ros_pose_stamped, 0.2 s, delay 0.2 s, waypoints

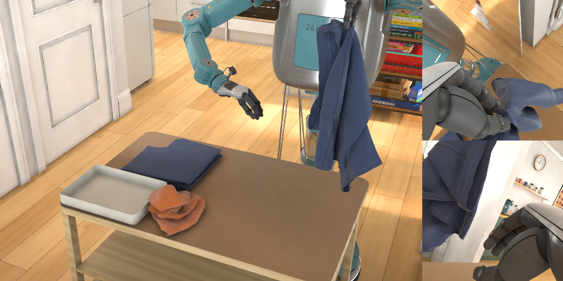R 473 -109 1093, -4 60 -80, 56 67 48, 27, tips 15 26 124, 21 67 125, 4 68 125. L 463 142 1408, 55 0 -84, 83 -11 55, 0, tips 17 -36 126, 22 -52 126, 4 -49 126. Base. Camera 1934 425 1829, -80 -38 -47, -43 90 0
right_pose: {position: {x: 0.4727, y: -0.1088, z: 1.0930}, orientation: {x: -0.274, y: -0.908, z: -0.297, w: 0.109}}
right_gripper: {position: 0.0265}
right_thumb: {thumb_x: 0.0153, thumb_y: 0.0259, thumb_z: 0.1245}
right_index: {index_x: 0.0210, index_y: 0.0671, index_z: 0.1254}
right_middle: {middle_x: 0.0043, middle_y: 0.0678, middle_z: 0.1250}
left_pose: {position: {x: 0.4631, y: 0.1425, z: 1.4080}, orientation: {x: 0.715, y: 0.638, z: 0.215, w: 0.189}}
left_gripper: {position: 0.0000}
left_thumb: {thumb_x: 0.0171, thumb_y: -0.0357, thumb_z: 0.1260}
left_index: {index_x: 0.0222, index_y: -0.0521, index_z: 0.1262}
left_middle: {middle_x: 0.0038, middle_y: -0.0490, middle_z: 0.1263}
base: {forward: 0.0000, left: 0.0000, turn_left: 0.000}

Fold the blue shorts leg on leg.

right_pose: {position: {x: 0.4794, y: -0.0984, z: 1.1067}, orientation: {x: -0.300, y: -0.895, z: -0.295, w: 0.151}}
right_gripper: {position: 0.0270}
right_thumb: {thumb_x: 0.0155, thumb_y: 0.0265, thumb_z: 0.1248}
right_index: {index_x: 0.0207, index_y: 0.0679, index_z: 0.1255}
right_middle: {middle_x: 0.0043, middle_y: 0.0672, middle_z: 0.1260}
left_pose: {position: {x: 0.4566, y: 0.1399, z: 1.4087}, orientation: {x: 0.723, y: 0.626, z: 0.222, w: 0.190}}
left_thumb: {thumb_x: 0.0168, thumb_y: -0.0551, thumb_z: 0.1199}
left_index: {index_x: 0.0199, index_y: -0.0401, index_z: 0.1222}
left_middle: {middle_x: 0.0045, middle_y: -0.0426, middle_z: 0.1231}
base: {forward: -0.0004, left: -0.0001, turn_left: 0.000}
